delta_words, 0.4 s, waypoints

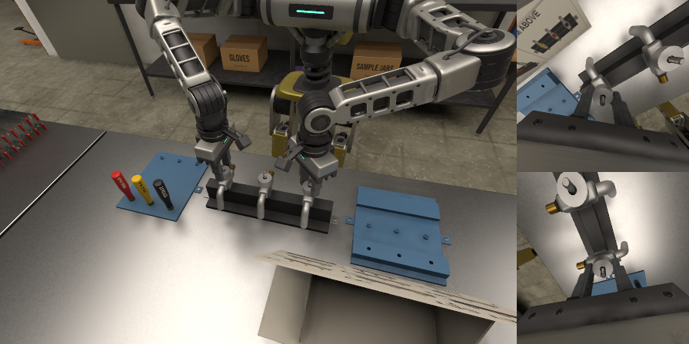R -129 520 496, 0 100 0, -38 0 -93, 33. L 81 519 431, 0 100 0, -45 0 89, 33. Base. Camera 1498, -6 73 68, 100 8 0

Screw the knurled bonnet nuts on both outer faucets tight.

R down 1 cw 5 close 33 L right 0 cw 6 close 10 B500500500
